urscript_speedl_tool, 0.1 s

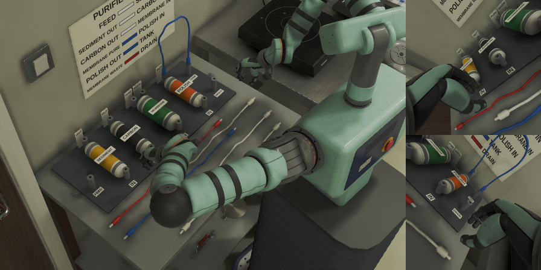R 172 1296 1268, -4 100 -2, -82 -3 57, 25, tips 12 21 104, 18 58 105, 4 58 105. L -118 1295 897, -1 100 1, 85 2 -53, 25, tips 13 -20 105, 18 -58 105, 3 -58 105. Base. Camera 1411, 1 78 62, 100 -2 0

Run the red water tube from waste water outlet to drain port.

speedl(in_tool([0.084, -0.006, 0.055, 0.04, -0.31, -0.08]), a=5) # right
rq_move(176) # right
set_thumb([0.000, 0.000, 0.000]) # right
set_index([0.000, 0.000, 0.000]) # right
set_middle([0.000, 0.000, 0.000]) # right
speedl(in_tool([-0.232, 0.014, 0.060, -0.02, -0.37, 0.01]), a=5) # left
rq_move(175) # left
set_thumb([0.000, 0.000, 0.000]) # left
set_index([0.000, 0.000, 0.000]) # left
set_middle([0.000, 0.000, 0.000]) # left
set_base([0.000, 0.000, 0.00])
